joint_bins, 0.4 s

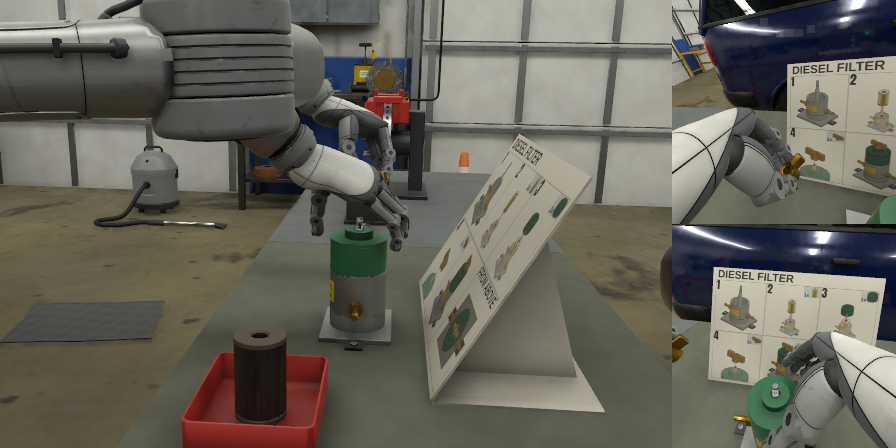R joints 93 16 -74 87 -133 76 -57, 607 230 153, 15 50 -86, 96 -29 0, 96, tips 10 -5 134, 25 108 135, 7 107 135, -11 108 132. L joints 53 93 -58 122 56 -49 94, 644 395 194, 20 -37 -91, -90 -42 -2, 12, tips 16 -34 134, 25 -63 135, 7 -61 136, -11 -56 131. Torso joints 604. Camera 539 -666 376, 4 97 -24, 100 -4 2

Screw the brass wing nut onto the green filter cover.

130 165 132 167 139 139 134 237 128 128 128 128 128 128 128 128 128 128 128 128 151 111 126 141 140 99 83 1 128 128 128 128 128 128 128 128 128 128 128 128 128
